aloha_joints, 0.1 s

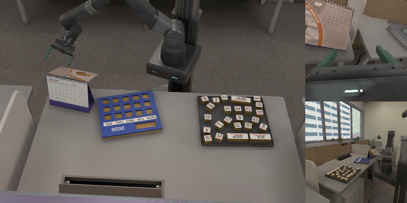R joints 68 52 69 83 63 42, 474 -515 132, 94 3 -34, 15 -92 35, 110. Torso joints 411. Base. Camera 1607 509 1448, -61 -25 -75, -39 92 1
[1.181, 0.914, 1.205, 1.441, 1.093, 0.734, 1.00, 0.411, 0.000, 0.000, 0.000]

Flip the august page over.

[1.194, 0.839, 1.206, 1.398, 1.116, 0.816, 1.00, 0.411, 0.000, 0.000, 0.000]
